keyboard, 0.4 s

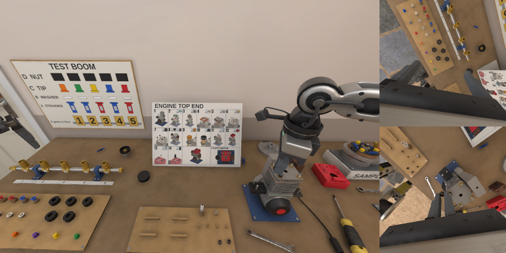R 246 313 268, -1 100 1, 50 0 87, 9. L -415 232 221, -15 96 25, 63 -10 77, 110. Base. Camera 543, 0 55 83, 100 0 0

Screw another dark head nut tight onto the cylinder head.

R> d70 f5 w37 e1 x9
